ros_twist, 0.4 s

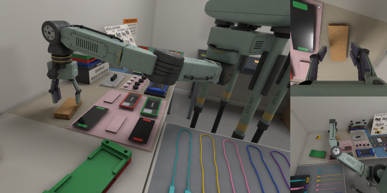R 842 -164 49, 0 0 -100, 87 -50 0, 69. Base. Camera 867 466 381, -45 -76 -46, -88 47 9

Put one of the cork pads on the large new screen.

twist: {linear: {x: 0.002, y: 0.005, z: -0.039}, angular: {x: 0.00, y: 0.00, z: -0.02}}
gripper: {position: 0.070}
cmd_vel: {linear: {x: 0.000, y: 0.000}, angular: {z: 0.000}}
